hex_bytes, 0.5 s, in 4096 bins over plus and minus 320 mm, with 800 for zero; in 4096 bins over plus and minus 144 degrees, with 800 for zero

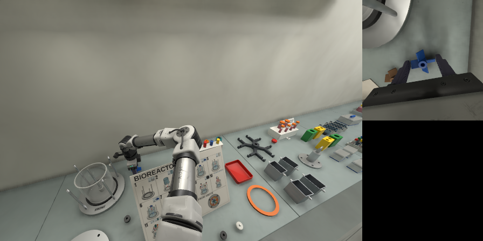R -284 680 458, 0 100 -1, -27 1 96, 66. Base. Camera 695, 0 56 83, 100 0 0

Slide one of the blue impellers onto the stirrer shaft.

8018007B08008008008ED800800800
